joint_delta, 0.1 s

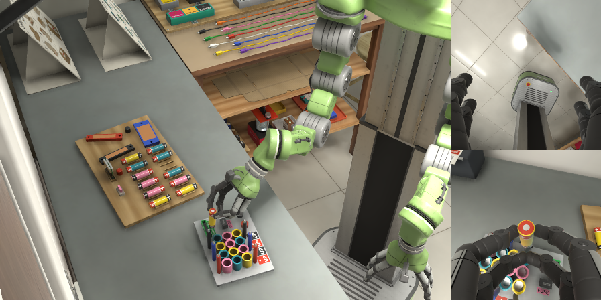R joints -10 -5 41 92 11 -108 141, 611 -208 183, 63 -30 -72, -30 -95 13, 13, tips 19 -14 146, 18 16 146, -18 5 143, -18 -5 142. L joints 11 -16 88 43 112 157 -150, 491 275 160, 0 0 -100, 31 -95 0, 126, tips 18 74 147, 18 -74 147, -18 -74 147, -18 74 147. Torso joints 813. Base. Camera 1392 463 1415, -55 -46 -70, -63 78 -1

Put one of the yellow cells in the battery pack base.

R463492489492465521621487t500522489i502467482m500479487r500521487 B500500500
